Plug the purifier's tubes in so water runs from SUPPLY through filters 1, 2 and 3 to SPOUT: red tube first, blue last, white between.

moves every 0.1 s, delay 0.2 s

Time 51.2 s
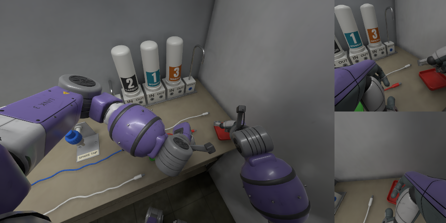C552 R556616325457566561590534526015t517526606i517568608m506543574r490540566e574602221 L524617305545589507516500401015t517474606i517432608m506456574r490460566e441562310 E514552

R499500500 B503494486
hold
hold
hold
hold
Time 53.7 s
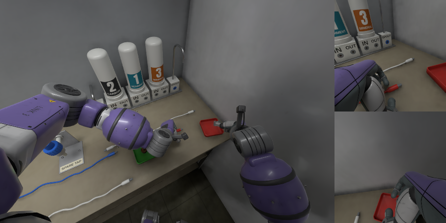C552 R556615325457566561590534526015t517526606i517568608m506543574r490540566e574602221 L511642327544589512527500404020t517477606i517429608m506456574r490459566e430566305 E514552

L504515512500498500500e511504500
L503513505
L501510501
L500506500
hold
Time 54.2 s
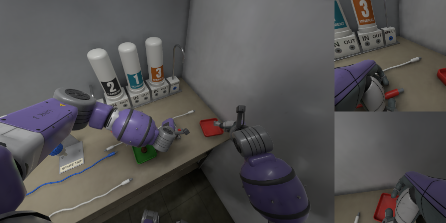C552 R556616325457566561590534526015t517526606i517568608m506543574r490540566e574602221 L512649333543589514531500405020t517478606i517429607m506456574r490459566e435569305 E514552

Lt500498501i500502501
Lt500496501i500504501
Li500505501
Lt500496500i500505500
Li501505500
Lt500497500i501505500
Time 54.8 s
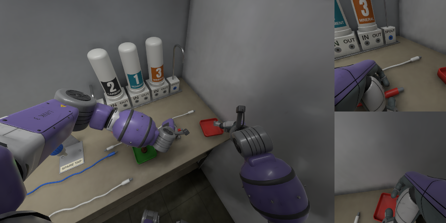C552 R556616325457566561590534526015t517526606i517568608m506543574r490540566e574602221 L512649333543589514531500405014t518474606i517434608m506456574r490459566e435569305 E514552

Lt500497500i501505500
Li500505500
Lt499497500i500505500
Lt499496500i500504500
Lt499496500i500504500
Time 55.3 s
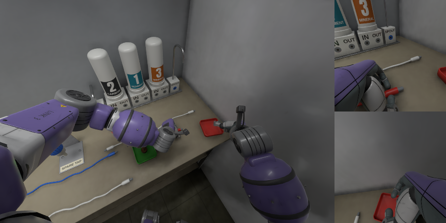C552 R556616325457566561590534526015t517526606i517568608m506543574r490540566e574602221 L512649333543589514531500405007t518471606i518441607m506457574r490459566e435569305 E514552

Lt499500500i500500501
Lt500496498i501505497m500500499r500500498
Lt501490495i502510494m500500497r500500497
Lt502486493i503513492
Lt501488494m500500497r500500497
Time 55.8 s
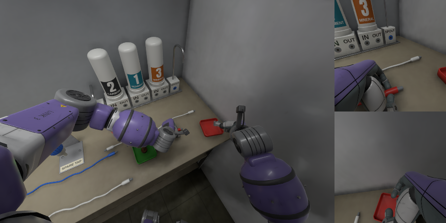C552 R556616325457566561590534526015t517526606i517568608m506543574r490540566e574602221 L512649333543589514531500405003t518468606i519443607m506457574r490459565e435570305 E514552

Lt501487494i503514493m500500497r500500497
Lm500500497
Lm500500497r500500497
Lt502484491i504517489m500500497
L500497500500499500500t503475483i506524481m500500497r500499497
